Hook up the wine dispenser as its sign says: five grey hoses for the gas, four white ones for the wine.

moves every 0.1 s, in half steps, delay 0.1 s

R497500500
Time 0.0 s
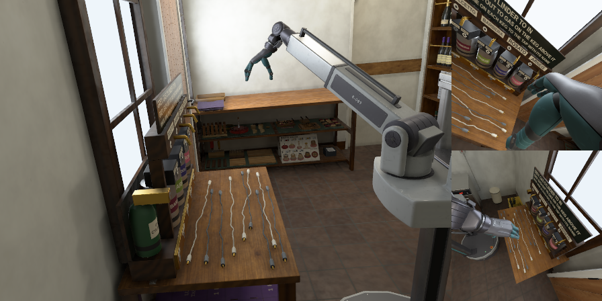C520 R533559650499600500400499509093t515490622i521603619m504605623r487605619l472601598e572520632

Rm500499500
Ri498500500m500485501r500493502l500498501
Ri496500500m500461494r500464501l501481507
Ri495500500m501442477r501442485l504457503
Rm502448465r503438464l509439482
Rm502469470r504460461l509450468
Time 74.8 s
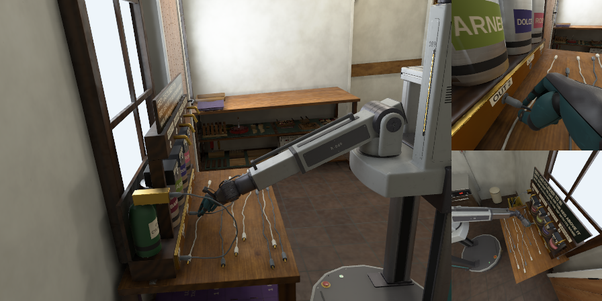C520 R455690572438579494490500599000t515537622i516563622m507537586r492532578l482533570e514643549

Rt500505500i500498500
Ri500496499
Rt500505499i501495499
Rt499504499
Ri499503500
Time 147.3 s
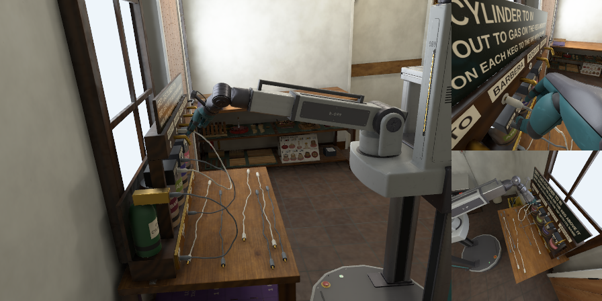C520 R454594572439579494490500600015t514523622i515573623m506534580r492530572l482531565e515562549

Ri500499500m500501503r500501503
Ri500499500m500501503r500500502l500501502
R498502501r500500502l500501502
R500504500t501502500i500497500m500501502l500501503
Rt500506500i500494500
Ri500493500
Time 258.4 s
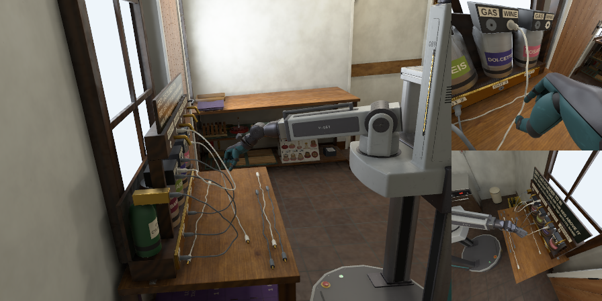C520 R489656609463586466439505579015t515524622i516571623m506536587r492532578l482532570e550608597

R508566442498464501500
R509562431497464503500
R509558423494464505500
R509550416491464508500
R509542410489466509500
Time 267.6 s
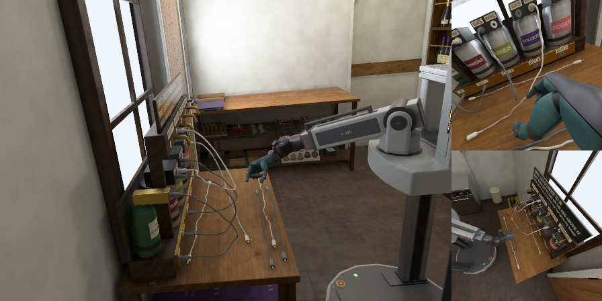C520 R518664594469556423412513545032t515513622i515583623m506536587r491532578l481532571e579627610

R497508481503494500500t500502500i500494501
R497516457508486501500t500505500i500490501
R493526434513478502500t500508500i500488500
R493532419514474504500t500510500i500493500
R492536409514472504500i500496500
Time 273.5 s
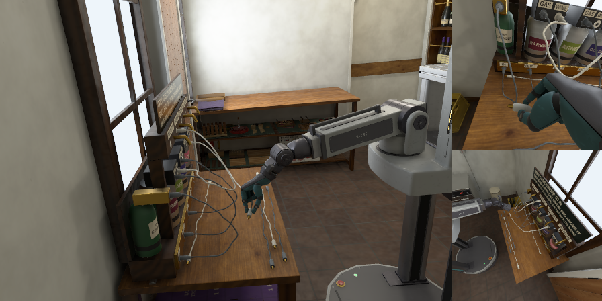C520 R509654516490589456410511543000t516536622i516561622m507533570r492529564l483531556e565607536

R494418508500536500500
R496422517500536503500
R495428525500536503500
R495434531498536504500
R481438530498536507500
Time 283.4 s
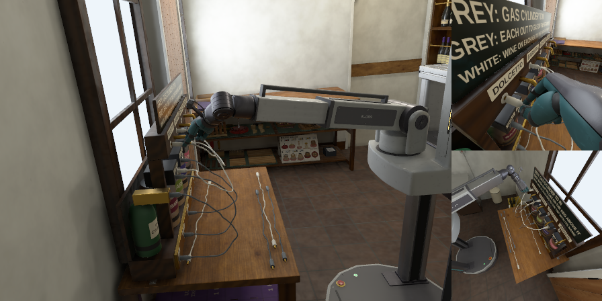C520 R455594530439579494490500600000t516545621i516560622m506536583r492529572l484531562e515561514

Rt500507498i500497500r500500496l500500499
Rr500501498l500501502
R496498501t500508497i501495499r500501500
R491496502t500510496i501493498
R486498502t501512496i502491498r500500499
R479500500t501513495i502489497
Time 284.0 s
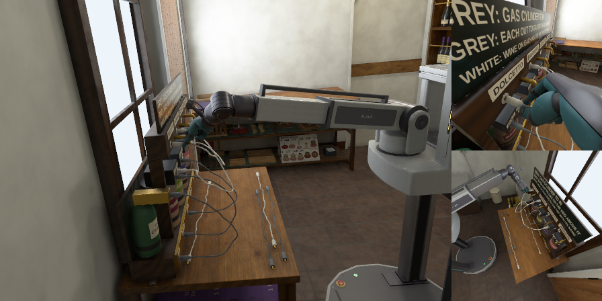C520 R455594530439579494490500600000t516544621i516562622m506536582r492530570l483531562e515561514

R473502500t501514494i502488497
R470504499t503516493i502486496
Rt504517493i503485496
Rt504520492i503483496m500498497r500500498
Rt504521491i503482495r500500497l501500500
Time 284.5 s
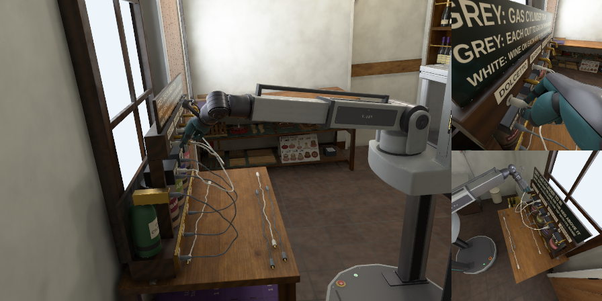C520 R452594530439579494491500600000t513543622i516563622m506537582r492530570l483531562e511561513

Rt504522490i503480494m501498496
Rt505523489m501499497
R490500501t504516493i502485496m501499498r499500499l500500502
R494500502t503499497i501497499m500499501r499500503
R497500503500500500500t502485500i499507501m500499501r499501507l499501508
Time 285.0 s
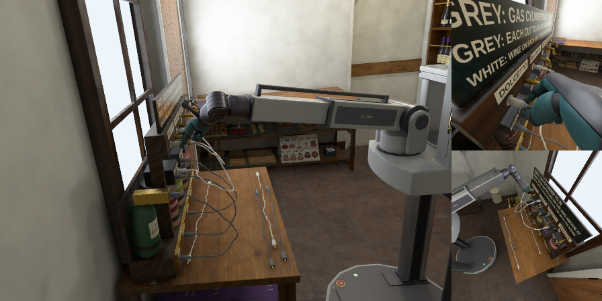C520 R452594530439579494491500600000t513543622i516562622m506537582r492530569l483531561e511561513

R501500504t502482500i499509501m500500501r500501507
R503500503t502482500i499510501m500500502
R504500502t501491500i500505500r500501502
R505500503t500498500i500501500l500501502
R508500503m500500502l500501502
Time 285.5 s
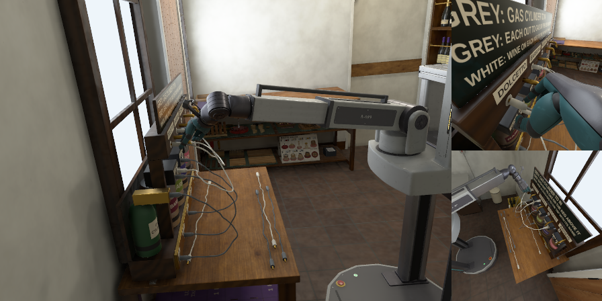C520 R453594530439579494491500600016t515523622i515571623m506537584r492531577l482532569e512561513

R510500502
R510502502500498500500
Rm500500501
Rm500500501
hold
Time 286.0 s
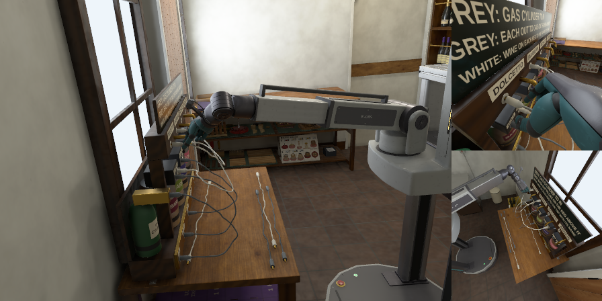C520 R455594530439579494490500599014t515524622i515571623m506536586r491532578l482533570e515561514

hold
R501500502
Rt500502500i500497500
Rt500505500i501494500
R498500501i501494499
Rt500505500i501494499
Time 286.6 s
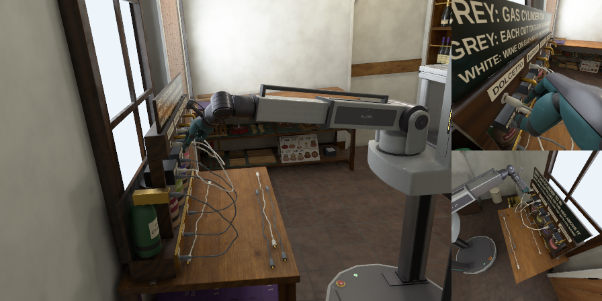C520 R455594530439579494490500599010t515527622i515567623m506536586r491532578l482533570e515561514

Rt500504500
Rt499504500i499501500
Rt499504500
Rt500505500
Rt500505500
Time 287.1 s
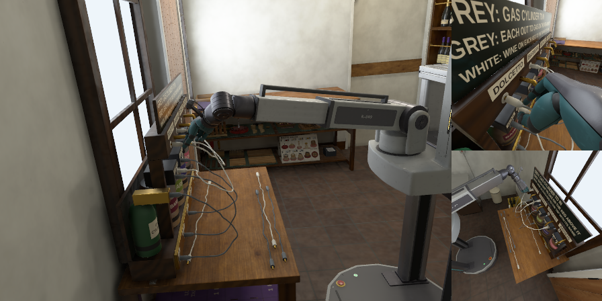C520 R455594530439579494490500599002t515533622i515565622m506536587r491532578l482533570e515561514

Rt500504500
Rt500504500i500505501
Rt500504500
Rt500504500
Rt500504500
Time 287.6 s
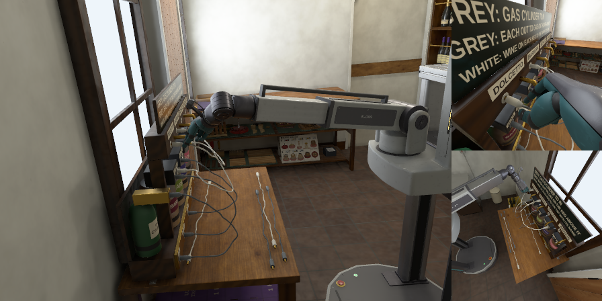C520 R455594530439579494490500599000t515539622i515569623m506537587r491532578l482533570e515561514

Rt500505500
Rt500504498i500492499m500499499r500499498l501500500
Rt500502499i500496499m500499500r500499500l500500501
Rt499503499i500494499
Rl500500501
Ri500501501
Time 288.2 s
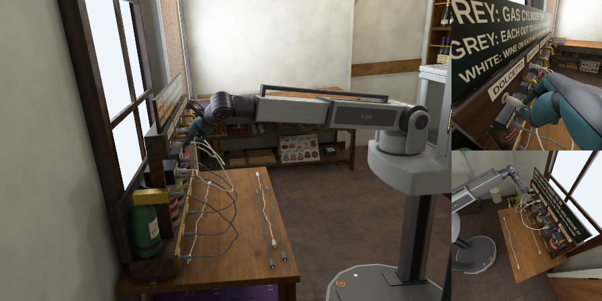C520 R455594530439579494490500599000t515540623i516563622m506537587r491531579l482532570e515561514

Rr500500499
Rt500504499i500501500
Ri500497500
hold
Ri500499500
Ri500498500
Ri500496499
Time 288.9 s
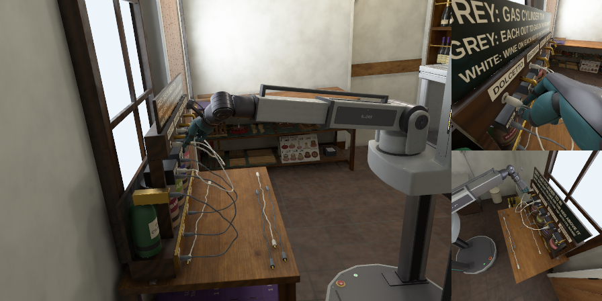C520 R455594530439579494490500599000t516541623i516563622m506537587r491531578l482532570e515561514

Rt499501499i501495499
Ri500499500
Rt500508496i501495499m500499499r500500499l501500500
Rt501519492i502485496m500498496r500499496l501499497
Rt503527486i504475491l502499496
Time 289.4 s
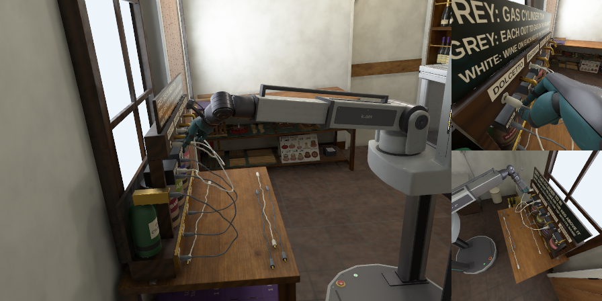C520 R455594530439579494490500599000t516541622i516559622m506537587r491531578l482532570e515561514

Rt502523489i503480493m501498496r500499496
Rt501516494i502489496m501498496r500499496l502500496
Rt500511497i501495499m501498496r500499496l501499496
Rt500510497m500498496r500499496
Rm500498496r500499496l500500498
Rm500498496r500500497
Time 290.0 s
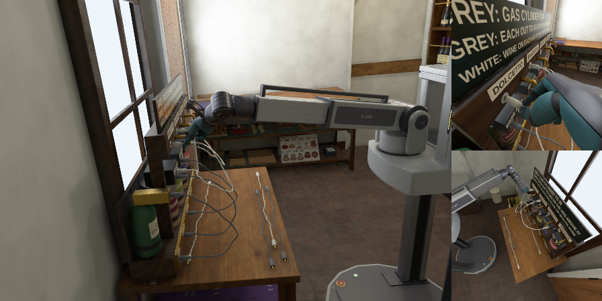C520 R455594530439579494490500600000t516543622i517558621m506536583r492529572l483530563e515561514

R495498504m500498496l500501500
R492496507r500501498
R488496505t500511496i501493498
R481500503t501512496i502492498
R474502501t501513495i501490497m501498497
R473504500t503514495i502488497
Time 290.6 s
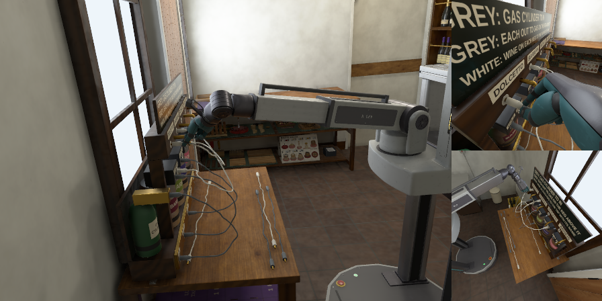C520 R455593531439579494490500600000t513543622i516559622m506536581r492530570l483531562e514560514

R473504500t505516494i502486496
Rt507513496i502490498l501500501
Rt508512496i501493498m500498500r500500501l501500503
hold
hold
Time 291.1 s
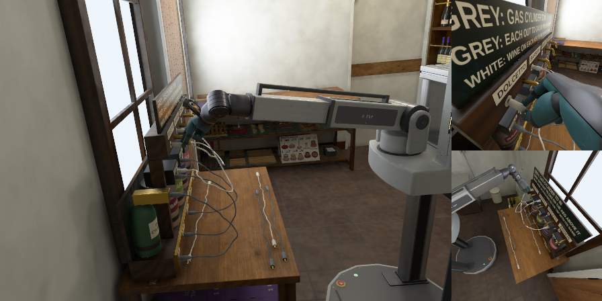C520 R453593530439579494491500600000t507540622i516559622m506536580r492530570l483531562e511560514

R481504503t509515495i502490497m501498500
R481502506t509516495i502489497
R480500504t510518494i502488496m501498499
R480502501t510519494i502487496
Rt511520493i502485496r500500498
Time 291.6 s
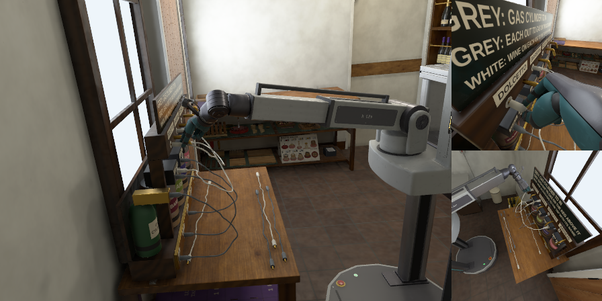C520 R452593531440579494490500600000t505539622i516559622m506536580r492530572l483531564e511560514

Rt512522492i503484495l500501500
R482502500t512523492i503483495m500498498r500500497
Rt512524491i503482494l500500499
Rt512525490i503481493
R483502499t513526489i504480493m501498498r500500497
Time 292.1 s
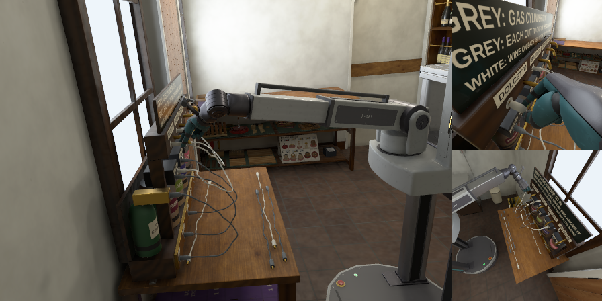C520 R452593531440579494491500600000t505539622i516559622m506536580r492530570l483531563e510560514

R482500500t513527488i504479492l501500500
R477500498t513528488i503477492l501500499
Rt514529488i498477491m501498498r499500497
R486504499t516530487i502476490
Rt517533485i503475489m501498498r499500497l501500499
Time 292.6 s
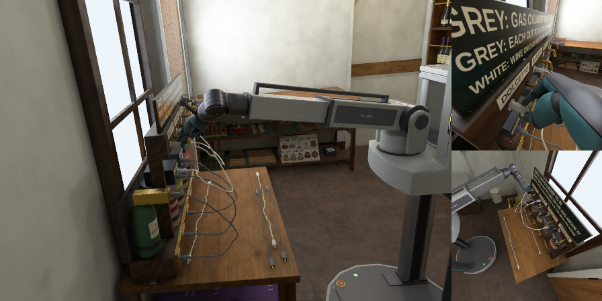C520 R450592531439579494491500600000t501539621i518557621m506536579r492530568l483531561e509559514

Rt518534484i503474488m500498497
Rt518535484i504473488r500500497l501500499
Rm500499498
R493504498t517524490i503482493m501499500r500500501l500500502
R497504500500500500500t516502499i500501500m501500502r500500506l501499505
R500502503t514486501i498514502m500500506r499500505l500501507
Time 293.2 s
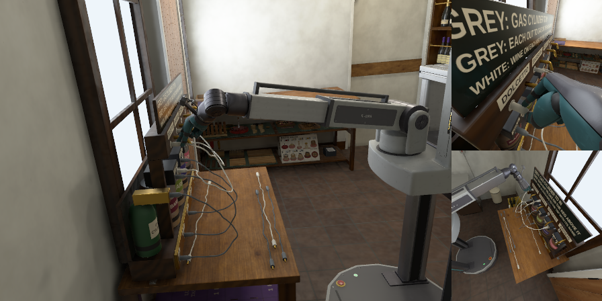C520 R450592531439579494491500600000t500539621i518557621m506537578r492530567l482531560e510559514

R501500504t514483500i497516501r500500507
R501500504t509484499i497515501m500500505r500500505l500501504
R503500503t503492499i499506500m500500502r500501503
R505500503t500498500i500501500m500500501r499502503l500501505
R507500502i500498500m500500501r499501502l500501502
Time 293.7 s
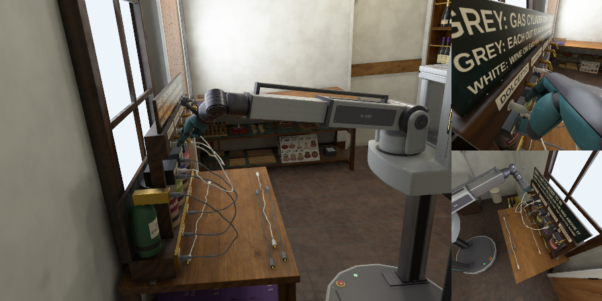C520 R451592531439579494490500600019t517522621i515574623m506537584r492530576l482531567e511559514

Rt499501501r500501502l500501502
Rm500500501l500501502
Rm500500501
Rm500500501
R500500503m500500501l500500501
R507508499
R513514497t499502500i500498500
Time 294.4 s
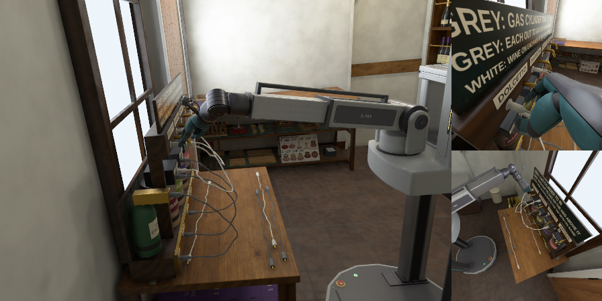C520 R452592531439579494491500600017t515522622i515572623m506537586r492531578l482532570e512559514

R510510496t500506500i501495500
hold
Rt500505500i501495500
Rt500505500i501495500
Rt499505500i500495499
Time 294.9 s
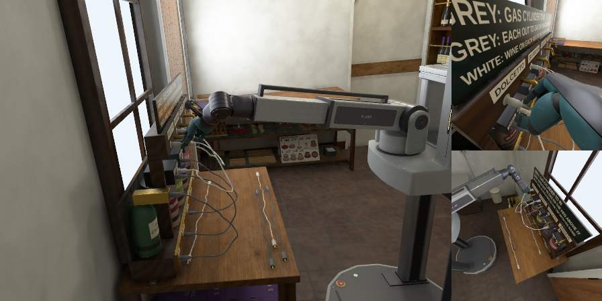C520 R454594530439579494490500600008t515528622i516566623m506536586r492531578l482532571e514561514

Rt500505500i500495499
Rt500505500
Rt500505500i500502501
Rt500504500
Rt500505500
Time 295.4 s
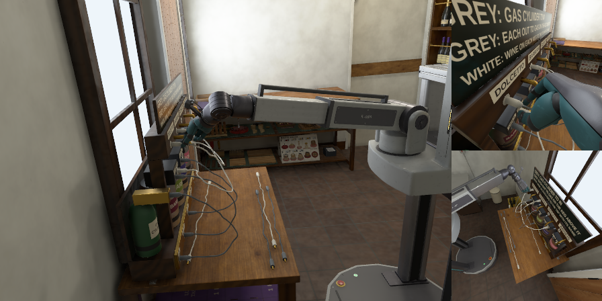C520 R454594530439579494491500600000t515536622i516562622m506537586r492531578l482532571e514561514

Rt500505500i500498500
Rt500505499i500495499
Rt500505499
Ri501496499
Rt500503499i500499500r500500499
Rt501511495i502490497m500498497r500499497l501500498
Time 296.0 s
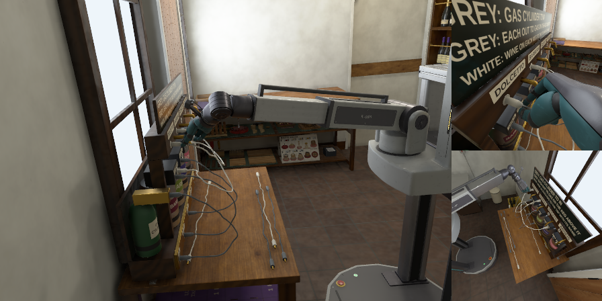C520 R454594531439579494491500600000t516541622i516560622m506537587r492531578l482532571e514561514

Rt502519490i503481494m500498496r500499496l501499496
Rt501512495i502488497m500498496r500499496l502499496
Rm500498496r500499496l502499496
Rt501513495i502489497m500498496r500499496l502500496
Rt501515494i502488496m500498496r500499496l501499496
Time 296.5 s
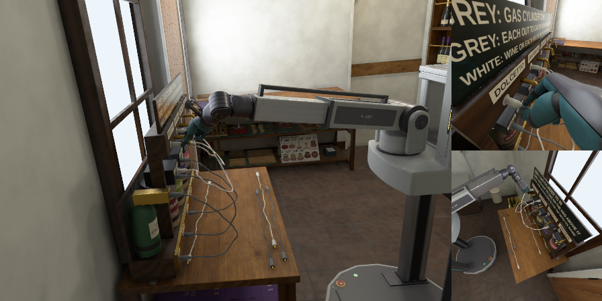C520 R454594531439579494491500600000t516542622i517557621m506536584r492530574l483531565e514561514

Rm500498496r500499496l501499496
Rm500499496r500499496l500499496
R497498503m501499496r500499496
R494498502m501499496r500499496l500500498
R490498504t501516494i502486496m501499496r500499496l500501498
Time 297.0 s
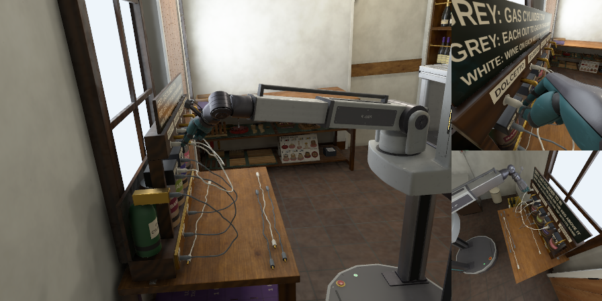C520 R454594531439579494491500600000t516543621i516558621m506535580r492529569l483530559e514561514

R486500502t501518492i503483494m500499496r500500496
R484500500t502521490i504480492m500499496l500501499
R482502500t503524488i504477491m500499496r500500497
R482504500t504526486i505474489m500499496r500500497
Rt505528484i506471487m500499496l501500500
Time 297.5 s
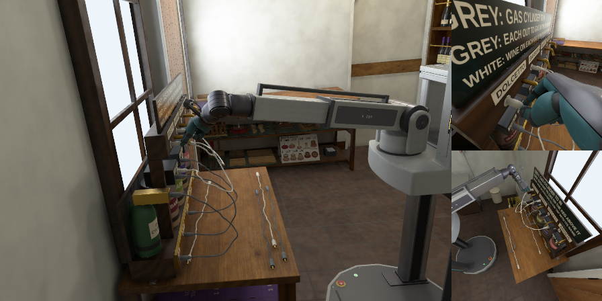C520 R453593531439579495491500600000t515544621i516559622m506535577r492528565l483531557e512560513

Rm500499496
Rm500499496
Rt505527485m500499498r499501499
R489502502t503517491i503481493m500499501r499501502l500500502
R494500502500500500500t501496498i500499499m500500505r499502509l500500505
R497500503t500481501i499512502m500502511r499501507l500501510
R501500502t501478501i499515502m500501508r500500508
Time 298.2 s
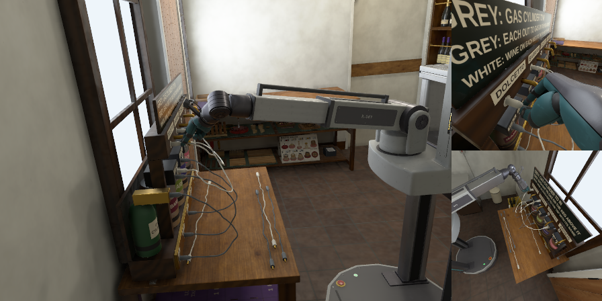C520 R453594531439579495491500600000t515541621i516559621m506534576r492529569l483531559e512560514

R505498503t501481501i499515501m500502505r500500506l499500505
R505498503t500492500i499506500m500501503r500501504l499500503
R505500503t500499500i500501500l500500502
R505500503i500498500r500502502l500501505
Rm500500502
